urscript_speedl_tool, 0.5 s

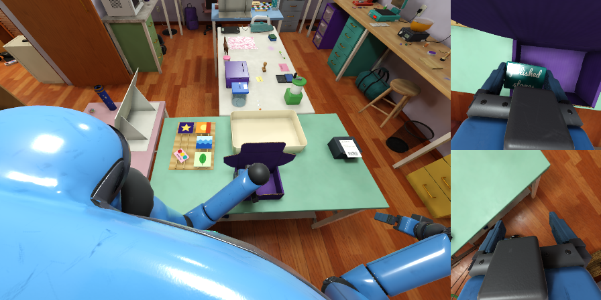R 620 663 120, 20 91 37, 88 0 -47, 94. L 88 724 330, -11 93 36, 99 13 -3, 79. Base. Head 28 56. Camera 838, 0 83 56, 100 0 0

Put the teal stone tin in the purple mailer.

speedl(in_tool([0.000, 0.000, 0.000, 0.00, 0.00, 0.00]), a=5) # right
rq_move(0) # right
speedl(in_tool([-0.019, 0.159, 0.103, -0.13, 0.11, -0.17]), a=5) # left
rq_move(65) # left
set_base([0.000, 0.000, 0.000])
set_head([0.00, 0.00])
